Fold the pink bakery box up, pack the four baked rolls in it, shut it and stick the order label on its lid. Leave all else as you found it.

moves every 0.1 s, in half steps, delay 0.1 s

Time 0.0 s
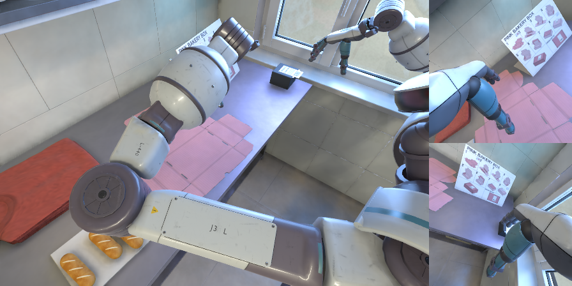C548 R625623479500600500431500572119t521486652i530630654m506630655e739625429 L497622418500600500569500428119t522514652i530370654m506370654e461599302

hold
Ri499500500m500498500
Ri497500500m500476498
Ri494500500m501446482
Ri493500499m502434454
Rm502452449
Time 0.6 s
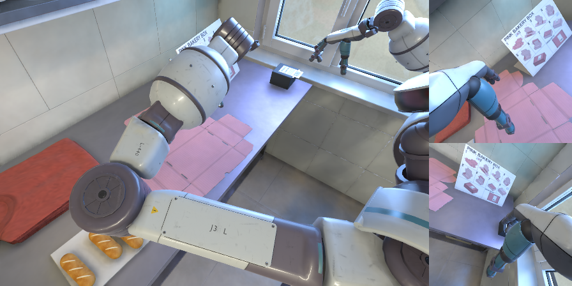C548 R625623479500600500431500572102t521486652i525629653m506588644e739625429 L497622418500600500569500428119t522514652i530370654m506370654e461599302

Rm502479463
Rm501495485
Rm500498492
Rm500500494
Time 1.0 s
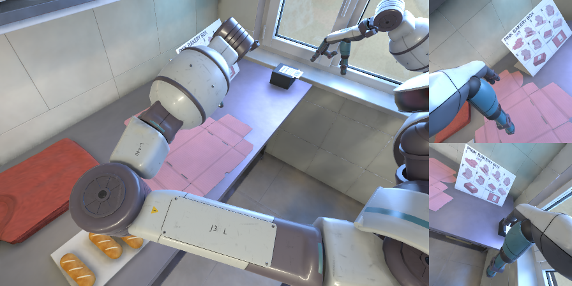C548 R625623479500600500431500572083t521486652i522625654m508555598e739625429 L497622418500600500569500428119t522514652i530370654m506370654e461599302

Rm500500496
R500502502
R502504504
R503508508498498500500
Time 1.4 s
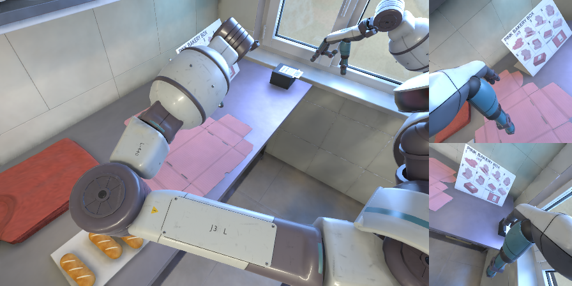C548 R625623480500600500431500572083t521486652i522625654m508554593e739625429 L497622418500600500569500428119t522514652i530370654m506370654e461599302

R505512512496498502500e492520501
R505516514496498502500e494528498
R505520516496498502500e492530499
R503522518494496502500e488532501
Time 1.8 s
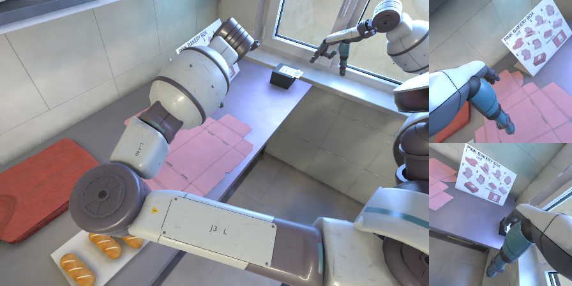C548 R626626482499600498430501571083t521486652i522625654m508554593e738629429 L497622418500600500569500428119t522514652i530370654m506370654e461600302

R501526520494494502500e486536501
R499532522494494502500e484538501
R497536522492492505500e480542501
R493538522492492505500e474546504
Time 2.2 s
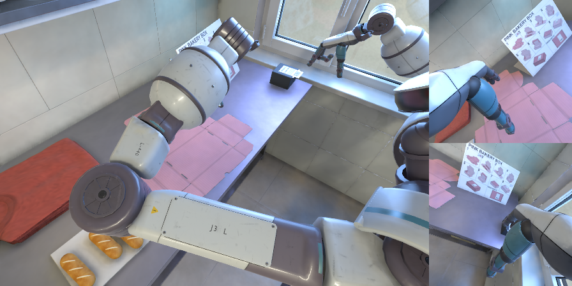C548 R626632486497600493427503568083t521486652i522625654m508554593e735636429 L497622418500600500569500428119t522514652i530370654m506370654e461599302

R487540521492490505500e470548506
R481544521492488505500e466550506
R473548522492486507500e460548509
R467550520492484507500e455552509
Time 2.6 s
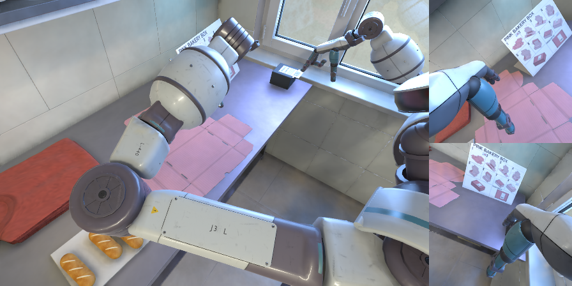C548 R623641490494599486421504562083t521486652i522625654m508554593e729646430 L497621418500600500569500428119t522514652i530370654m506370654e461600302

R459552517492482507500e449554511
R449550513494480506500e443552514
R441550512494480506500e437548516
R432548509495478508500e431544517
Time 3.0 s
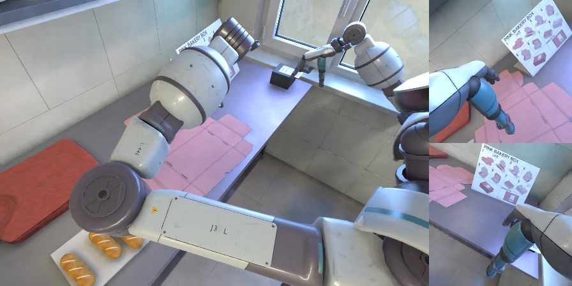C548 R614651494492598480413503550083t521486652i522625654m508554593e718656433 L497622418500600500569500428119t522514652i530370654m506370654e461600302

R422546505495476508500e425542519
R414542502497474508500e419538521
R408538498499472508500e415532522
R401532493501472508500e413526522
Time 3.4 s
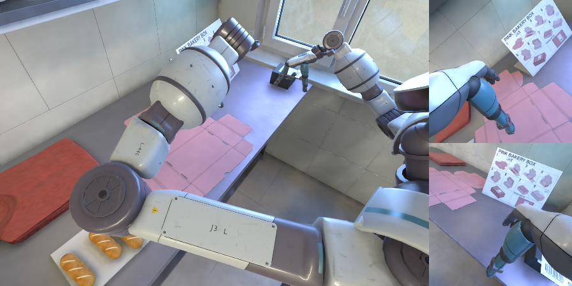C548 R597661495491596474406500533083t521486652i522625654m508554593e702665437 L497622418500600500569500428119t522514652i530370654m506370654e461600302

R395526489501470508500
R391522483503470508500
R389516481503470508500
R390510475505470508500e407500520
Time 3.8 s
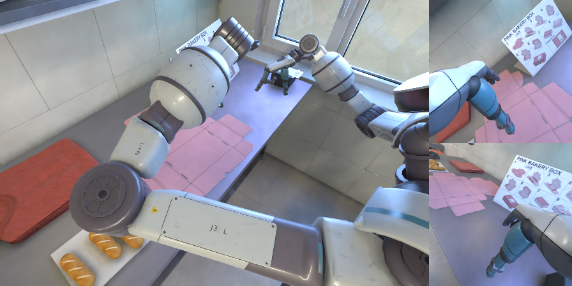C548 R574666492492596473401495511083t521486652i522625654m508554593e682669442 L497622418500600500569500428119t522514652i530370654m506370654e461599302

R390504471507468508500e409492520
R390498467509468507500e409488518
R391496463509468507500e409486516
R395490459509468507500e411482514
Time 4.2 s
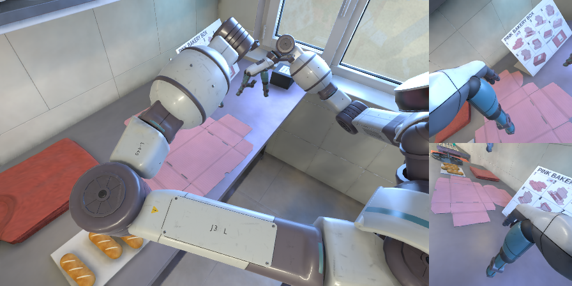C548 R551667486494597475401490486083t521486652i522625654m508554593e662668447 L497622418500600500569500428119t522514652i530370654m506370654e461599302

R399488455509466507500e413480512
R402484450509466507500e416476510
R408482448511468507500e420474507
R414480448511468507500e426474505
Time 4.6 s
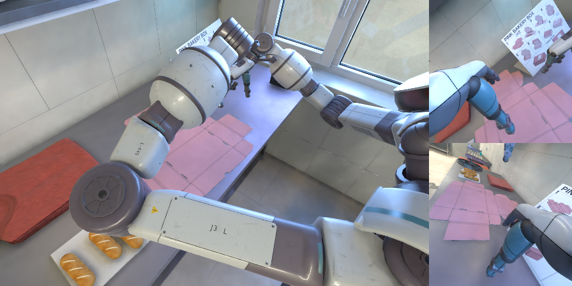C548 R529664476495598480409487461083t521486652i522625654m508554593e643664450 L497622418500600500569500428119t522514652i530370654m506370654e461599302

R422480449509468507500e430474503
R431480451509470507500e436474500
R439480454509474507500e444474498
R447482457508478505500e450476497
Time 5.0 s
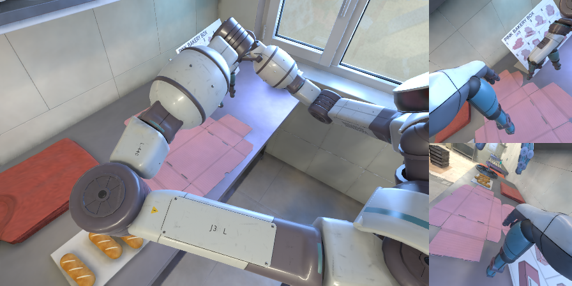C548 R513660466494599486421487441083t521486652i522625654m508554593e628658450 L497622418500600500569500428119t522514652i530370654m506370654e461600302

R455484463506480506500e456478497
R462488468506482504500e464482496
R470488474504486504500e472484498
R479492481502490504500e480488499
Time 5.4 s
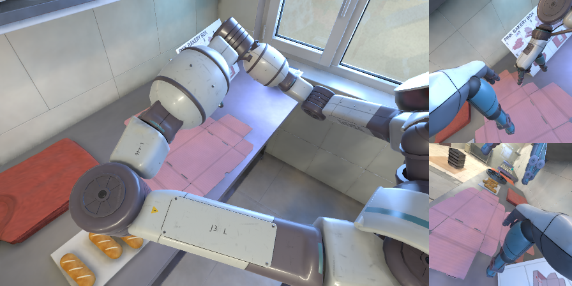C548 R504657458493599490430488429083t521486652i522625654m508554593e618653450 L497622418500600500569500428119t522514652i530370654m506370654e461599302

R487494489502494502500
R493498492
hold
hold
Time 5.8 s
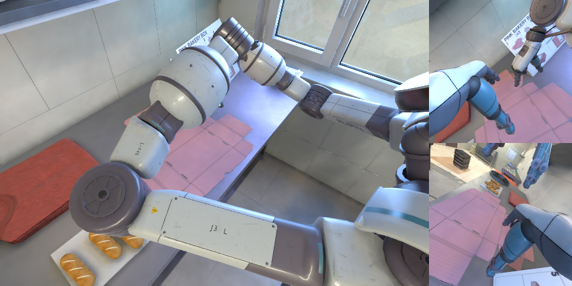C548 R501656456492599491433488426083t521486652i522625654m508554593e615651449 L497622418500600500569500428119t522514652i530370654m506370654e461599302

hold
R500530502t500503501i499497501 L493518488500522500500
R502558502500498502500t500506501i499493500 L488536477500544500500
R500574500t500509501i500490500 L482546469502554500500
R500566502t500510501i500490500 L482546471502554500500
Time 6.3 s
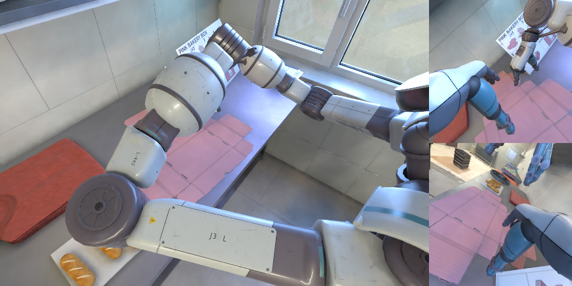C548 R501662456492599491434488426078t522489653i521621655m508554593e616654448 L496625416500600499558500418119t522514652i530370654m506370654e459603296

R502542502t500510500i500491500 L484546471502554498500e493532422
R502514502t500511500i500490500 L486544473502554498500
Rt500511500i500490495 L486544471502554498500
Rt500510499i501490489 L484544471500556498500
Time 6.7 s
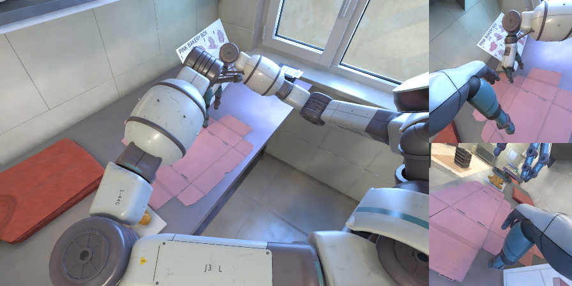C548 R501671457491599491434487426058t522502653i521608655m508554593e617658447 L493635410500600500521501402119t522514652i530370654m506370654e458610280

Rt500509495i501495492 L482546471500556498500
Rt501511487i501496492 L484546473502554498500
Rt502510491i500498499 L484546473502554500500e504524472
Rt501511501i502488495m500500497 L484546471500554500500e505522482
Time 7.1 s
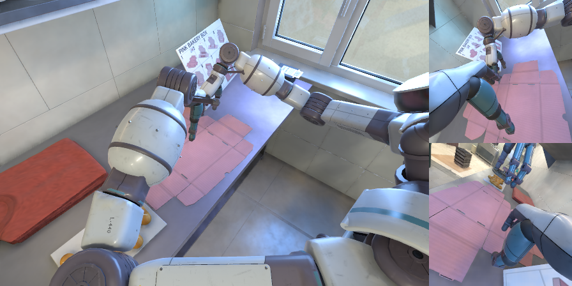C548 R501671457491599491434488426039t522516648i523598645m508554593e617658447 L490644404500600501481501402119t522514652i530370654m506370654e458617271

Rt500499500i501499496m500500499 L484544473500554498500e503520490
Rt500500495i500501500 L486548475500550498500e504526498
Rt500507493i500497501m500500499 L489562479500542500500e506532502
Rt499497498i500502499m500500501 L491572485498530500500e506532502
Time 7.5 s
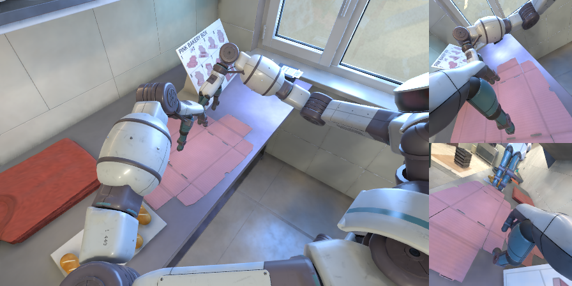C548 R501671457491599491434488426032t523522644i524593641m508554592e617658447 L487653398501600502445502417119t522514652i530370654m506370654e459622268

Rt500498499i500502500 L495570492498516500500e506528500
Rt500502499i500497498m500500499 L498560496e504522498
Rt501499497i500502498m500500501 L500534500
Rt500501499i500498499m501500500
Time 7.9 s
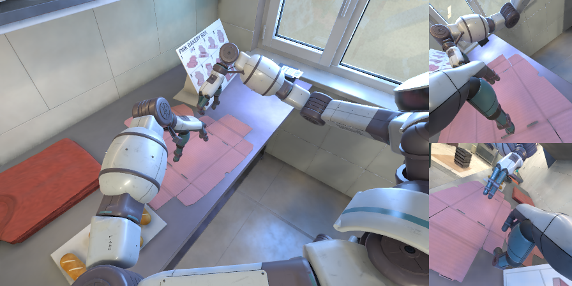C548 R501671457491599491434488426030t523523640i523593641m508554592e617658447 L485668396501600501433502426119t522514652i530370654m506370654e460628268

Rt500496498i499504499m500500501
Rt500498499i500502500
R500504500 L500506500
R500524500 L500534500
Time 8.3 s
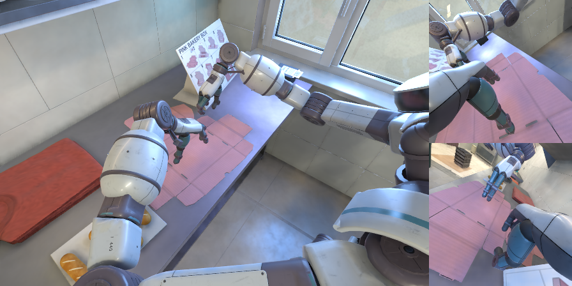C548 R501671457491599491434488426032t523522638i524594639m508554592e617658447 L485669396501600501433502426119t522514652i530370654m506370654e460628268

R498546498 L500562500
R496554496 L500560500
R496546494 L500540502
R498530496 L500528500
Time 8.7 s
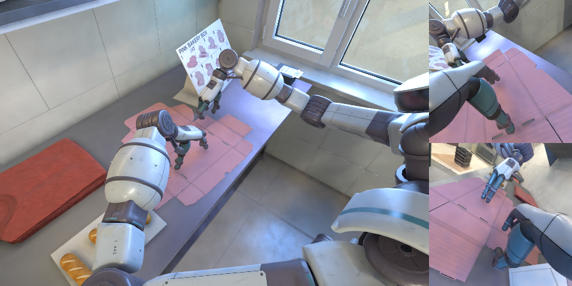C548 R501679456492599491434488426033t523521638i524595639m508554592e618661445 L486679396501600501433502425119t522514652i530370654m506370654e461633267

R500518498 L502526498
R500512502 L500520498
R500514502
R498510502
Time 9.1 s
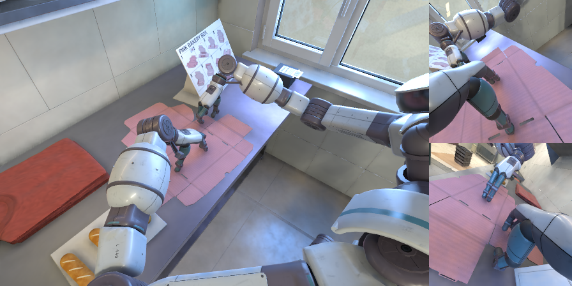C548 R501684455491599491434488426033t523522638i524595639m508554592e618664444 L486682396501600503434503425119t521514652i530370654m505370654e462634267

hold
L500520500496502500500
Rt500498501 Lm500500501
hold
Lm501499502
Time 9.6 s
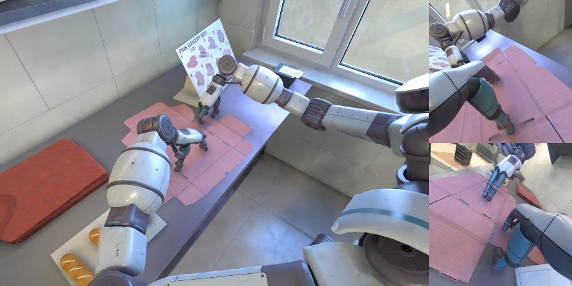C548 R501684456491599492434488426032t524522637i524595639m508554592e619664444 L486682396501600503433503426119t521515652i530370654m506370654e462634267

R494506496t500498502 Lt501498501
R489502493
R487504491 L500520498
R487506491
R489506491
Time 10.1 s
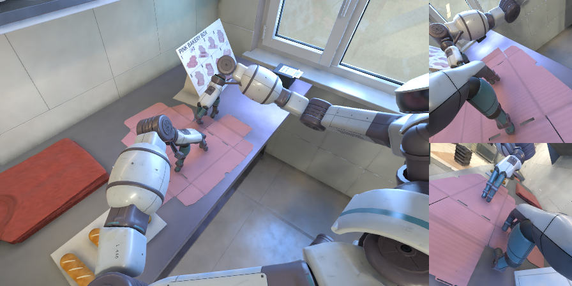C548 R500683454492599492434488426034t523520638i524595639m508554592e617664444 L485681396502600503433503426119t522514652i530370654m506370655e462634266

R491506491t500501500 Lm500498501
R491508493t500502499 Lm500498500
Rt500504499
hold
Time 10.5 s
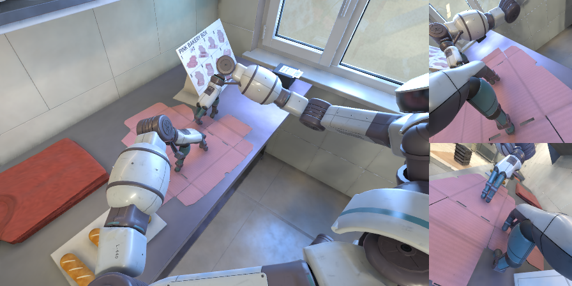C548 R499683454492599492434489426036t523518639i524595639m508554592e617663444 L486681396502600503433504426119t521514652i530370654m506370655e462634266

Rt500505498
R494508494t500505498
R494502496t500505498 Lm501497501
R496492496t500506498 Lt500497501
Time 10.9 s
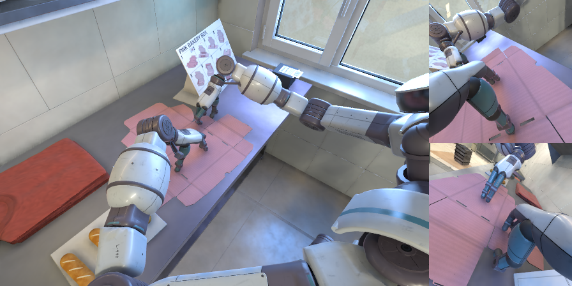C548 R499683454492599492434489426035t523519639i524595639m508554592e617663444 L486681396502600503433503426119t522515652i530370654m506370654e462634266

R494482494e498490504
R491472493t500506497e496486506 Lm500497500
R487466489e490484505
R485464483
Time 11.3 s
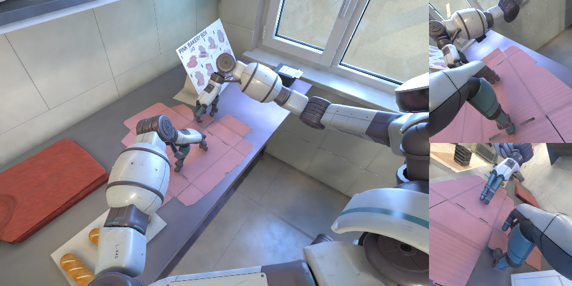C548 R499679454491599492434488426034t523520639i524595639m508554592e617661445 L485681396502600503433503425119t522514652i530370654m506370655e462634266

R478462475
R474464470t501505498 Lt499497501
R466470464
R463474462 Lt499496501
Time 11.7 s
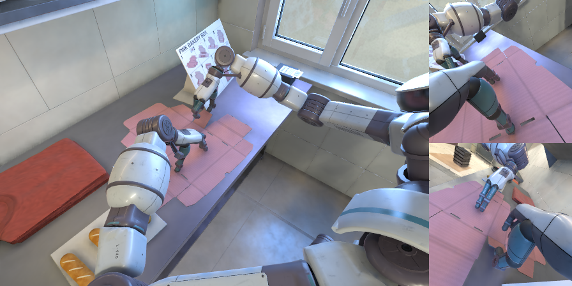C548 R496671450491599492434488426031t523523636i524595639m508554592e613658445 L485681396501600503433503425119t522514652i530370654m506370654e462634266

R461486458t501502500
R459498457t501501501
R461510458t501500502
R463518462t500499502
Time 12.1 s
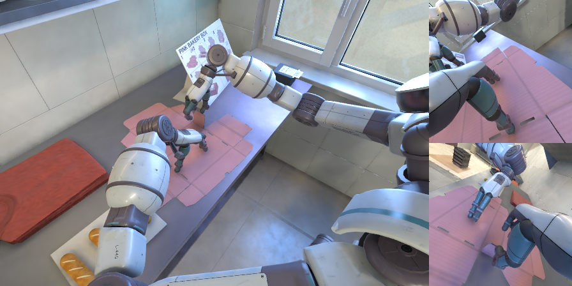C548 R488667441492599491434488426029t524525636i524595639m508554592e606657443 L485681396501600503433503425119t522514652i530370654m506369654e462634266

R468526468t500498501 Lm500499501
R470530470t499498501
R474536474
R479540479t499498501 Lt498496501
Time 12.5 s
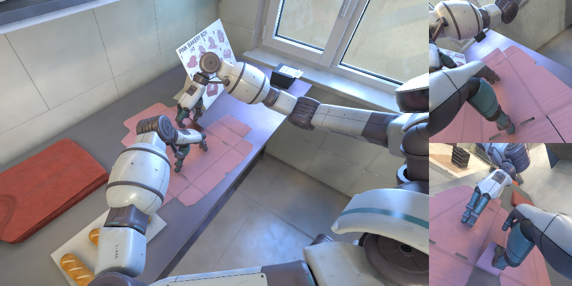C548 R481671433492599491434488426031t524523638i524595639m508554592e601659439 L485681396501600503433503425119t522514652i530370654m506369654e462634266

R483542485
R492532495
R511484515t500499500
R530434536
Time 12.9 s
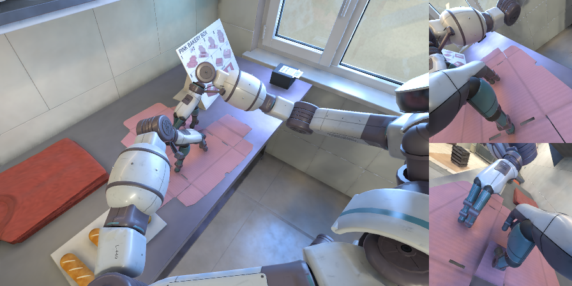C548 R478678430492599491434488426033t523522638i524595639m508554592e600662436 L485681396502600503433503425119t522514652i530370654m506369654e462634266

R545414547t500499499e527462540
R557430548t500500499 Lm499499501
R576462553
R592492554
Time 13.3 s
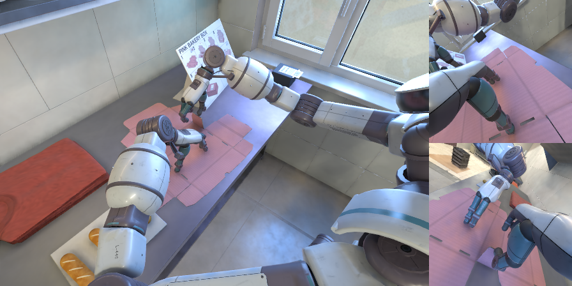C548 R487663438491599492434488426033t523521638i524595639m508554592e606656443 L485681396502600503433503425119t521514652i530370654m506369654e462634266

R601508547
R600516533498500498500 Lt499495501
R594524498
R588532462 Lm500499500
